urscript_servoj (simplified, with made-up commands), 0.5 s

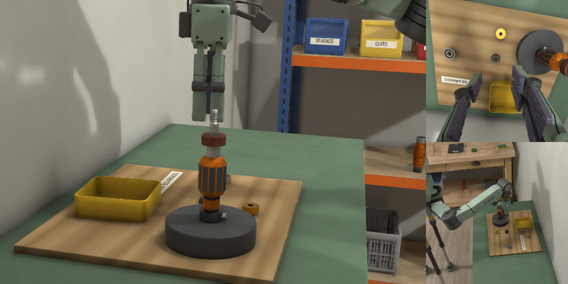R joints 68 107 -74 93 -71 104 -159, 701 -163 995, 0 0 -100, -14 99 1, 46. Torso joints 606. Camera 502 691 1160, 21 -95 -24, -97 -23 3
servoj([1.1918, 1.8704, -1.2910, 1.6209, -1.2416, 1.8219, -2.7690])
rq_move(157)
set_torso([0.606])

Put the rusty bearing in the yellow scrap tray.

servoj([1.1115, 1.9831, -1.1966, 1.6551, -1.1003, 1.8773, -2.5860])
